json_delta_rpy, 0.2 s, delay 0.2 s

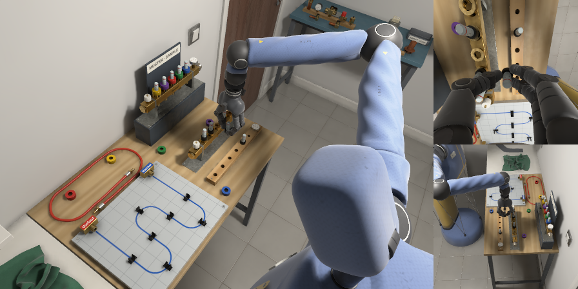R 692 -423 170, -1 0 -100, -99 -13 1, 13, tips 0 -18 176, 15 17 178, -15 17 178. Camera 85 301 1118, 45 -49 -75, -67 -74 9

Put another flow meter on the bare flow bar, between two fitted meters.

{"arm": {"position": {"x": 25.1, "y": -5.4, "z": 3.2}, "rotation": {"roll": 0.3, "pitch": -0.3, "yaw": 14.4}, "grip": 0.00}}
